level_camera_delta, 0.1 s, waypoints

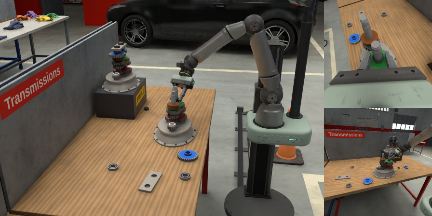R 60 681 1728, -38 65 -66, -87 0 50, 41. Camera 863, -1 39 92, 100 2 0

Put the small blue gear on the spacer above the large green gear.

R503496505500500500500
